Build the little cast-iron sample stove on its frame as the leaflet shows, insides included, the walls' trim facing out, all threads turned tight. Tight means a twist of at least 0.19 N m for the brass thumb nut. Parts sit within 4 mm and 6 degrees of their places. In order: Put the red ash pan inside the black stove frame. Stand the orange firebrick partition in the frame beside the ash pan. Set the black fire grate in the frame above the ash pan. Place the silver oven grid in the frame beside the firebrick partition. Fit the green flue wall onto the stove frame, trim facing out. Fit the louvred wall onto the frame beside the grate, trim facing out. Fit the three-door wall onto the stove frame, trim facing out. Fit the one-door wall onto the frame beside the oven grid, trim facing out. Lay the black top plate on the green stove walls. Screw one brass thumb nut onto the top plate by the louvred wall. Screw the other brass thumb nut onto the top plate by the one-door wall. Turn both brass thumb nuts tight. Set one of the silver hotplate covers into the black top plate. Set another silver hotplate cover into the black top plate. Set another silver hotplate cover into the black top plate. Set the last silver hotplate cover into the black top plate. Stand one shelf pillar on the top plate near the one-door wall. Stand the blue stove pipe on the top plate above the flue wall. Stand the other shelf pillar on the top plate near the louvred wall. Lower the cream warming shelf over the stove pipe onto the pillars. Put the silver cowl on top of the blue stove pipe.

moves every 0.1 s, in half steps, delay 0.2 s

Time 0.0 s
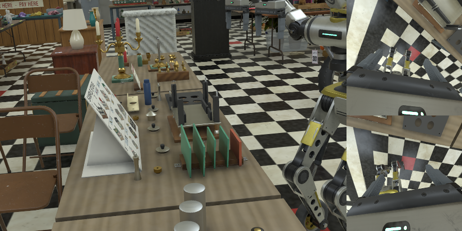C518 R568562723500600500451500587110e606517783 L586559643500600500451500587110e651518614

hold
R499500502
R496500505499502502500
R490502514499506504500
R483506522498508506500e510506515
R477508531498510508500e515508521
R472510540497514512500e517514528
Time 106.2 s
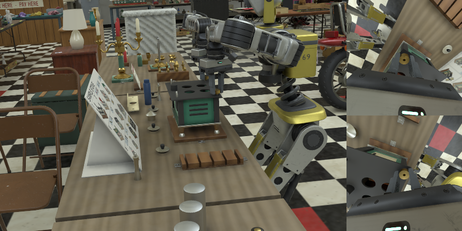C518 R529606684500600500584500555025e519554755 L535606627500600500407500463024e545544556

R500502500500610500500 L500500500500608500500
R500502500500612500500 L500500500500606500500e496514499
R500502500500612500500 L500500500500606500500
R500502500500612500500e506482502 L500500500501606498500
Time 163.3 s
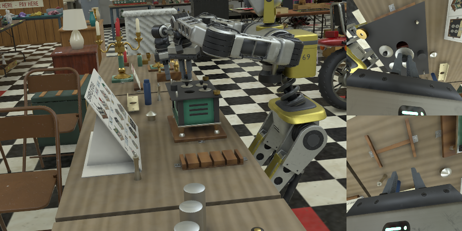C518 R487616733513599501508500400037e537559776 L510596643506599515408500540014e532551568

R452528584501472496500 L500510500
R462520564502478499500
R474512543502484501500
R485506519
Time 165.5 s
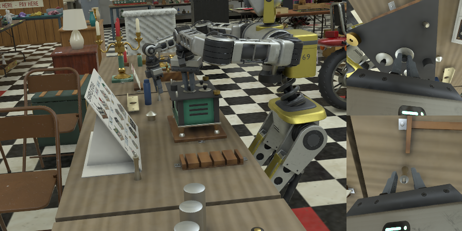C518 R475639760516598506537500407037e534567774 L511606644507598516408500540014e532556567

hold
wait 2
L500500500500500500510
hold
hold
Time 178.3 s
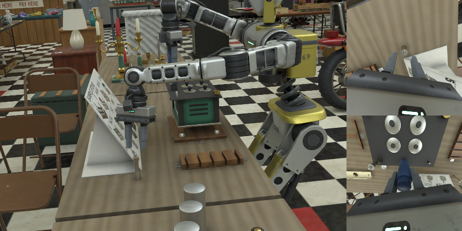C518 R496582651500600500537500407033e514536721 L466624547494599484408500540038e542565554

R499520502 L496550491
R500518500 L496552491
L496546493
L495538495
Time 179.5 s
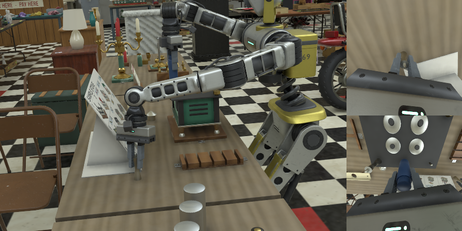C518 R496586651500600500537500407033e513538721 L465639544493598483408500539019e540572556

hold
R500514500
R500526500
R499522502
R500508500500500500510
R500502500
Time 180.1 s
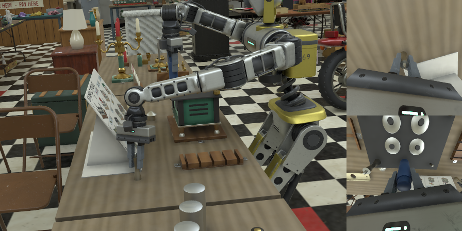C518 R496589651500600500537500407033e512540721 L465639544493598483408500539018e540572556

hold
hold
hold
hold
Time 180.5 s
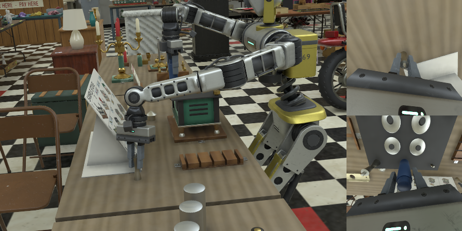C518 R496590652500600500537500407043e512540722 L465639544493598483408500539018e540572556

hold
hold
hold
R500476500 L500474500
R500450500 L502450507
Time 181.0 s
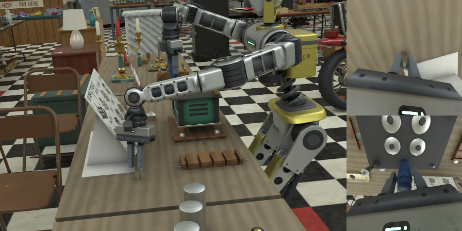C518 R496591652500600500537500407043e512540722 L465639544493598483408500539018e540572556

R502428501 L511436534
R498424499500498500500 L522436564
R480446499500488500500 L529440589
R455482498502476501527 L534446603
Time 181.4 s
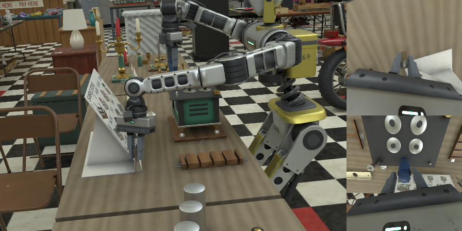C518 R496581652500600500537500407043e514536721 L466630547493598483408500539018e541568554

R430528497502462499500 L536452610
R416564504501452498500 L535454613
R413578524501450498500 L535456615e487474515
R416574547502450499500 L535458615e482474522
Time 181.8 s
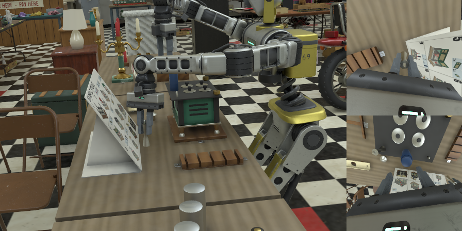C518 R489575651500600501548500412064e513536716 L472619565493598483408500540018e544562551

R425564569502452499500 L536458616e475472530
R431556585502454499500 L535454615
R437552595502458499500 L539446608
R442550596502460501500 L543436599
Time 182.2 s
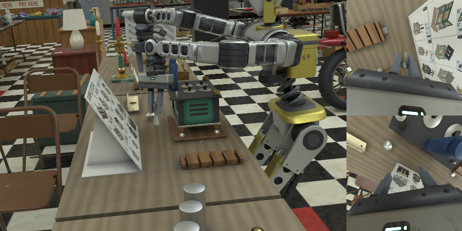C518 R469592660502600503579500439070e510547717 L481609592493598483408500539018e540556556

R450550598502462501500 L546426589
R455550602504464499500 L547420579502502501500e489444540
R461552605504468499500 L543434568e499438535
R467550605502470501500 L537456554e498456531
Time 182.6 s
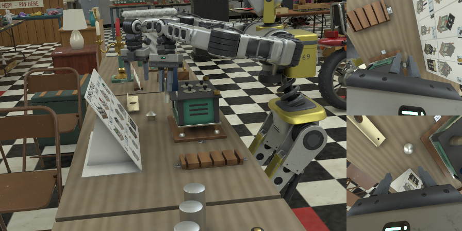C518 R458602678502600504593500462070e509554727 L489598612493598483408500539018e535549565

R473550607502474501500 L523496531501500498500e495488517
R475550607502476501500 L507526512
R476552608502478501500 L500526500
R478550608502478501500 L500510500
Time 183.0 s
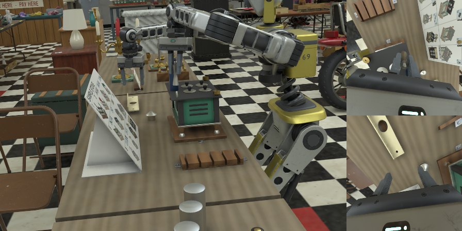C518 R450614704501600507599500487070e511559738 L498586625493598484408500540018e535540571

R482548603502480501500 L500502500
R483542593502482501500
R487532571502486501500
R491522547502490501500
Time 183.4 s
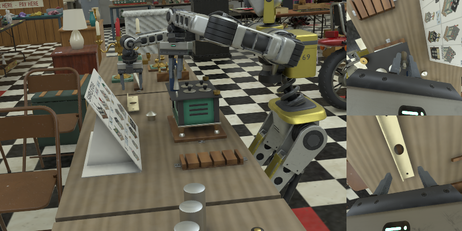C518 R445625727500600508600500503070e513565747 L498590626493598484408500540018e534542570

R496510524500494500500
R498504508
hold
hold
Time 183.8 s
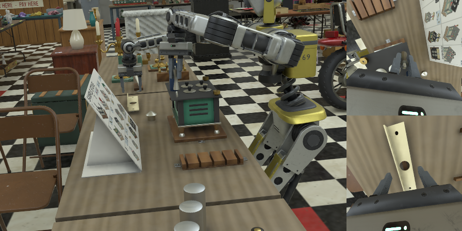C518 R443630739499600508599500511070e514568749 L498590626493598484408500540018e534542570

R500500500
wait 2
R500520500 L502506501
R500542500 L502514501
R500556500502500501500 L500518500
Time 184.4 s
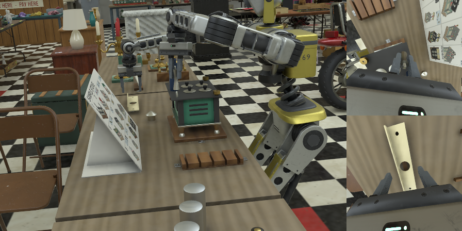C518 R443631739499600508599500511070e514568748 L498590626493598484408500540018e534542570

R501556498 L500514500
R501550498 L499508502
R500542500 L499504502
R499524502
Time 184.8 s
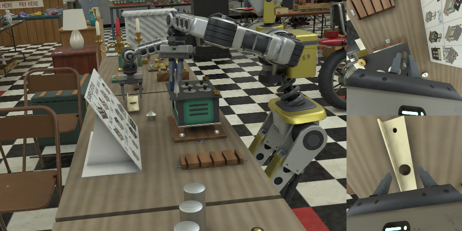C518 R443641739499600509599500511070e514573747 L498593626493598484408500540018e534543570

R499508502
hold
R502500501500500500460
R500500500500500500460
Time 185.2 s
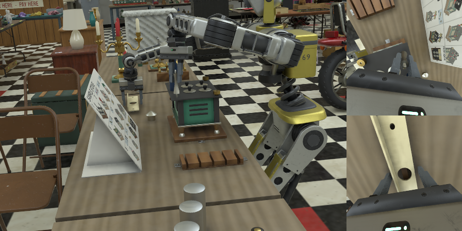C518 R443647739499600509599500511070e513576745 L498594626493598484408500540018e534543570

R500500500500500500460
R500500500500500500490
R500500500500500500490
R500500500500500500490
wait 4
L500512500
L500524500
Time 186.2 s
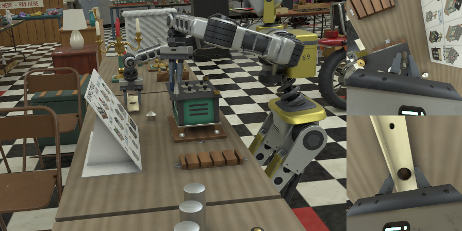C518 R443647739499600509599500511052e513576745 L498594626493598484408500540018e534543570

L500520500
L500508500500500500511
hold
hold
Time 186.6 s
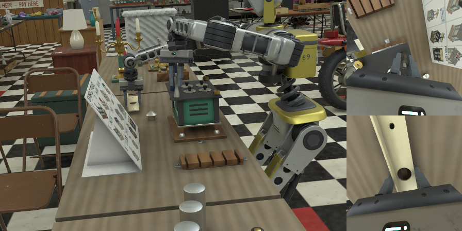C518 R443647739499600509599500511052e513576746 L498597626493598484408500540018e533545570

hold
hold
hold
hold
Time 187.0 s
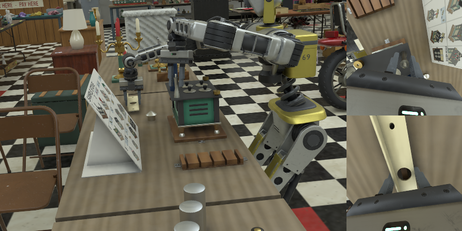C518 R443647739499600509599500511052e513576745 L498597626493598484408500540029e533545570

R501476498 L500476500
R500452492e502468509 L500450500
R503428468499500502500 L502430499
R508420440 L507428491500500500540e518456503
R512420418 L517464461500500500540e531474471
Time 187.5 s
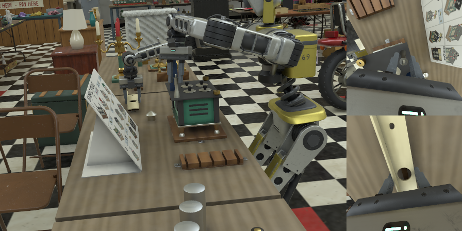C518 R443644738499600509599500511052e513573746 L498594626493598484408500540029e534543570

R513422406 L532508428500498500540e543508435
R515422400 L546536409501498498540e554528415
R515424400498500499500 L553544405500500500500e568534413
R516424403 L546544407
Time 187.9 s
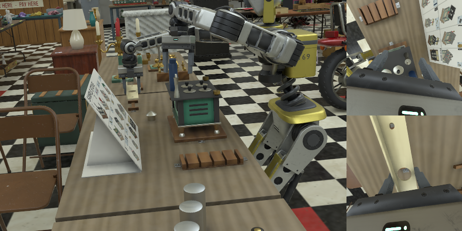C518 R446627722499600509599500511052e513564745 L502585618493598484408500540087e540539564

R516426403 L535540412
R516426403 L522532429
R521428402 L513524452
R529430402 L506512477
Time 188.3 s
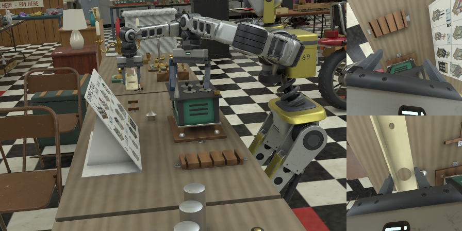C518 R449611701499600509599500511052e510557735 L511594598493598484408500540110e554547547

R535434404
R539436405498500501500 L500500500
R543438404
R552438409
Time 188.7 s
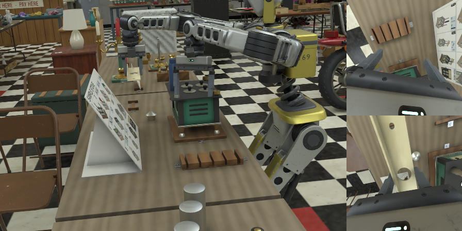C518 R454596680499600508599500511052e509550722 L512597591493598484408500540110e559550543

R561438415
R577438432
R590438450e520450495
R600442469e525440515
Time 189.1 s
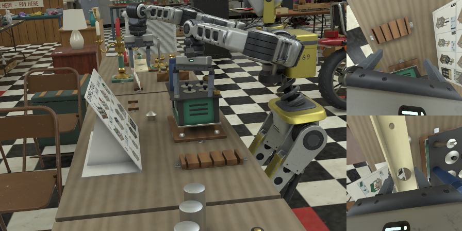C518 R465583660499600508599500511052e511543710 L512597591493598484408500540110e559550543

R602450485e529434524
R590470496502500499500e524450525
R571490499e513474520
R539514500e502496515
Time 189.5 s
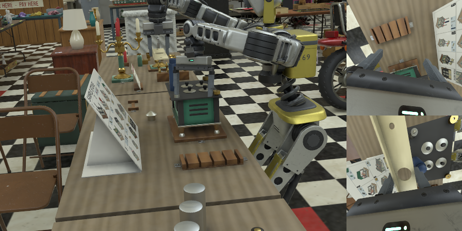C518 R486572652498600508599501511052e516532712 L512597591493598484408500540110e559550543

R513528499e497508512
R499524502
hold
R500498500
